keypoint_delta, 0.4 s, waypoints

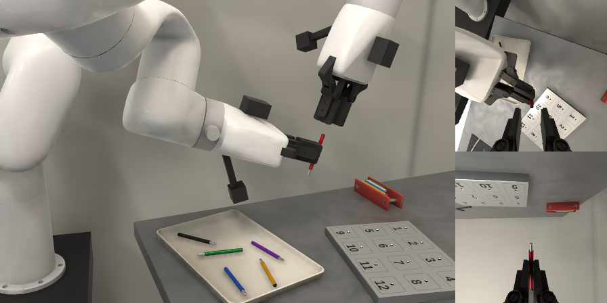R 121 242 733, 92 31 22, -24 0 97, 5. L 165 176 742, -30 95 -7, 68 27 68, 26. Camera 395, 0 32 95, 100 -1 0

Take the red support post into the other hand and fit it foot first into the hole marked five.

R500500500498500505501500495 L490532498
